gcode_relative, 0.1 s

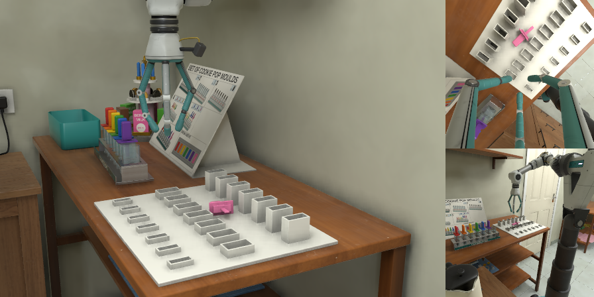R 264 -467 182, -1 0 -100, -66 75 0, 42, tips 0 -27 199, 24 14 199, -24 14 200. Base. Camera -843 -681 419, 97 8 -25, 8 -100 0

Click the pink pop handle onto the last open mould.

G91 G1 X-1.8 Y-18.5 Z-19.1 A0.1 B0.1 C-8.9 S41.4
